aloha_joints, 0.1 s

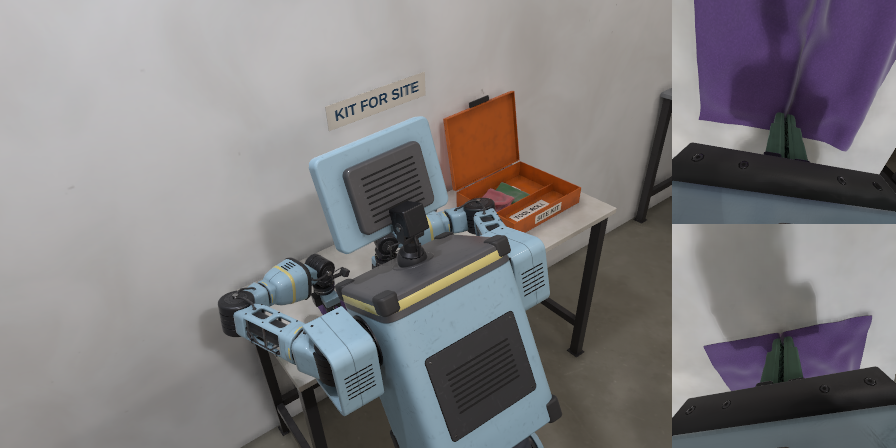R joints 104 36 -89 109 -101 83 -13, 457 -121 14, 0 7 -100, -100 6 1, 3. L joints 113 28 -100 103 -96 77 -18, 471 84 14, 0 -5 -100, -100 7 0, 2. Torso joints 401. Base. Camera -682 540 1213, 75 -34 -56, -49 -86 -13
[1.964, 0.482, -1.740, 1.800, -1.678, 1.338, -0.313, 0.02, 1.812, 0.621, -1.561, 1.907, -1.769, 1.453, -0.227, 0.03, 0.401, 0.000, 0.000, 0.000]

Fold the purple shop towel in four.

[1.963, 0.484, -1.738, 1.800, -1.677, 1.336, -0.318, 0.00, 1.811, 0.624, -1.560, 1.909, -1.770, 1.449, -0.230, 0.05, 0.401, 0.000, 0.000, 0.000]
